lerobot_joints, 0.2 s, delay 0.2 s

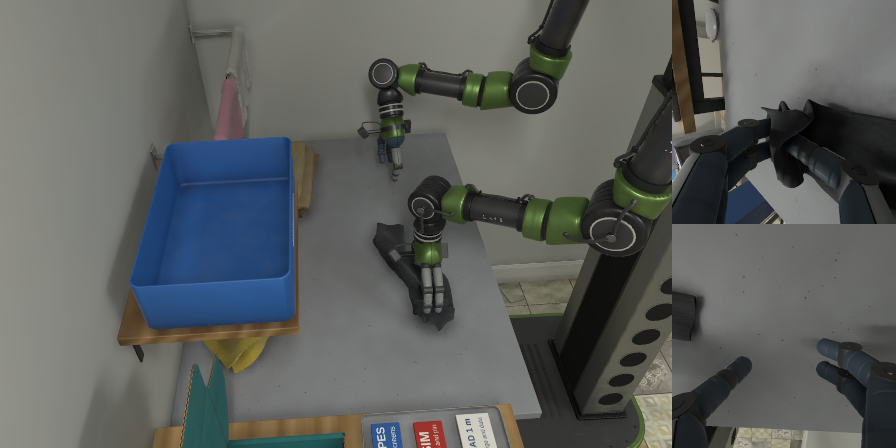R joints 22 2 90 36 -111 65, 434 -300 91, 0 0 -100, 17 -99 0, 60, tips 0 -39 145, 12 38 147, -12 37 146. L joints -33 1 79 -5 -83 124, 394 124 41, 0 71 -70, 0 -70 -71, 2, tips 0 7 142, 12 -12 146, -12 -12 145. Torso joints 717. Base. Camera 599 876 1001, -1 -73 -68, -100 4 -3
{"right_j1.pos": 22.1, "right_j2.pos": 1.8, "right_j3.pos": 89.6, "right_j4.pos": 35.8, "right_j5.pos": -110.9, "right_j6.pos": 65.2, "right_grip.pos": 47, "right_thumb_x.pos": 0.0, "right_thumb_y.pos": -38.8, "right_thumb_z.pos": 145.2, "right_index_x.pos": 11.5, "right_index_y.pos": 38.3, "right_index_z.pos": 146.8, "right_middle_x.pos": -11.5, "right_middle_y.pos": 37.5, "right_middle_z.pos": 146.3, "left_j1.pos": -33.4, "left_j2.pos": 0.8, "left_j3.pos": 79.3, "left_j4.pos": -4.6, "left_j5.pos": -83.0, "left_j6.pos": 123.9, "left_grip.pos": 2, "left_thumb_x.pos": 0.0, "left_thumb_y.pos": 7.0, "left_thumb_z.pos": 141.7, "left_index_x.pos": 11.5, "left_index_y.pos": -12.0, "left_index_z.pos": 145.7, "left_middle_x.pos": -11.5, "left_middle_y.pos": -12.1, "left_middle_z.pos": 145.2, "t1.pos": 716.7, "forward.pos": 0.0, "left.pos": 0.0, "turn_left.pos": 0.0}

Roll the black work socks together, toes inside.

{"right_j1.pos": 22.2, "right_j2.pos": 1.8, "right_j3.pos": 89.6, "right_j4.pos": 35.8, "right_j5.pos": -110.9, "right_j6.pos": 65.2, "right_grip.pos": 48, "right_thumb_x.pos": 0.0, "right_thumb_y.pos": -39.0, "right_thumb_z.pos": 145.1, "right_index_x.pos": 11.5, "right_index_y.pos": 38.3, "right_index_z.pos": 146.1, "right_middle_x.pos": -11.5, "right_middle_y.pos": 37.8, "right_middle_z.pos": 146.3, "left_j1.pos": -39.7, "left_j2.pos": 7.4, "left_j3.pos": 66.5, "left_j4.pos": -14.3, "left_j5.pos": -85.9, "left_j6.pos": 132.1, "left_grip.pos": 0, "left_thumb_x.pos": 0.0, "left_thumb_y.pos": -8.3, "left_thumb_z.pos": 133.3, "left_index_x.pos": 11.5, "left_index_y.pos": 3.8, "left_index_z.pos": 138.5, "left_middle_x.pos": -11.5, "left_middle_y.pos": 1.7, "left_middle_z.pos": 139.1, "t1.pos": 716.7, "forward.pos": 0.0, "left.pos": 0.0, "turn_left.pos": 0.0}
